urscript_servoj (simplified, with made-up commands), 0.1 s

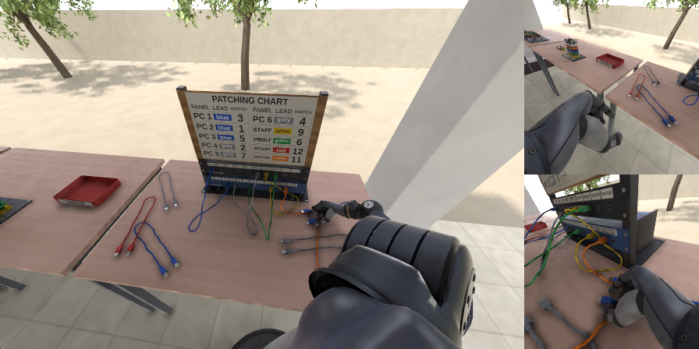R joints -29 26 48 87 92 -69 -22, 302 -503 823, 24 65 -72, 94 -34 0, 17, tips 15 25 124, 15 69 126, 6 43 74, -10 40 66, -22 39 60. L joints -18 49 23 119 77 -60 28, 445 334 993, 9 -64 -77, -99 -14 0, 17, tips 15 -24 124, 15 -69 126, 6 -44 74, -10 -41 66, -21 -39 60. Torso joints 754. Base. Head -40 42. Camera 115 -54 1472, 57 -48 -67, -64 -77 0
right: servoj([-0.4985, 0.4487, 0.8434, 1.5133, 1.6039, -1.2010, -0.3899])
right: rq_move(211)
right: set_thumb([0.015, 0.025, 0.124])
right: set_index([0.015, 0.069, 0.126])
right: set_middle([0.006, 0.043, 0.074])
right: set_ring([-0.010, 0.040, 0.066])
right: set_little([-0.022, 0.039, 0.060])
left: servoj([-0.3076, 0.8626, 0.4076, 2.0683, 1.3491, -1.0463, 0.4819])
left: rq_move(209)
left: set_thumb([0.015, -0.024, 0.124])
left: set_index([0.015, -0.069, 0.126])
left: set_middle([0.006, -0.044, 0.074])
left: set_ring([-0.010, -0.041, 0.066])
left: set_little([-0.021, -0.039, 0.060])
set_torso([0.754])
set_base([0.000, 0.000, 0.0000])
set_head([-0.6990, 0.7317])

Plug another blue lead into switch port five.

right: servoj([-0.4840, 0.4446, 0.8281, 1.4837, 1.6033, -1.1985, -0.4200])
right: set_thumb([0.015, 0.024, 0.124])
right: set_little([-0.021, 0.039, 0.060])
left: set_ring([-0.010, -0.040, 0.065])
set_base([0.000, 0.000, 0.0002])
